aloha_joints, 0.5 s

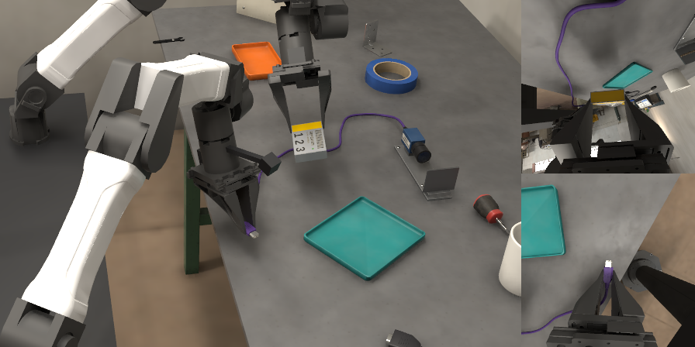R joints 53 54 58 75 107 -58, 387 -4 860, 16 -26 -95, -92 -38 -5, 14. L joints 1 46 61 72 43 -106, 535 191 908, -1 -74 -68, 96 -21 21, 54. Camera 127 -989 1716, 22 77 -59, 97 -23 6
[0.026, 0.809, 1.057, 1.262, 0.744, -1.843, 0.72, 0.928, 0.934, 1.016, 1.306, 1.861, -1.010, 0.19]

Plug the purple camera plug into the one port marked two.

[0.026, 0.809, 1.058, 1.262, 0.744, -1.843, 0.59, 1.071, 0.877, 1.101, 1.211, 1.975, -1.187, 0.13]
